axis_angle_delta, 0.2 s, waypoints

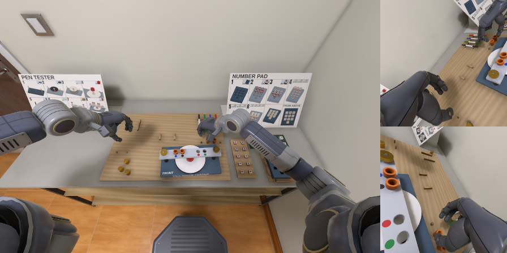R 505 -76 91, -1 0 -100, 75 66 0, 34, tips 15 23 124, 24 71 125, 6 71 125, -10 41 66, -21 39 59. L 439 262 210, 0 0 -100, -93 38 0, 38, tips 15 -20 125, 24 -74 125, 6 -73 125, -10 -40 66, -21 -39 59. Base. Head 0 52. Camera 109 1 676, 62 0 -79, 0 -100 0

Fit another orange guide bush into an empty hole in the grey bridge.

right position: 1.1 -1.5 -1.8; rotation: -0.11 -0.10 0.99 3.2; gripper: 3.4; thumb: 0.0 0.0 0.0; index: 0.0 0.0 0.0; middle: 0.0 0.0 0.0; ring: 0.0 0.0 0.0; little: 0.1 0.0 -0.1
left position: 0.0 0.0 0.0; gripper: 3.9; thumb: 0.0 0.0 0.0; middle: 0.0 0.0 0.0; ring: 0.0 0.0 0.0; little: 0.0 0.0 0.0
base: 0.0 0.0 0.0
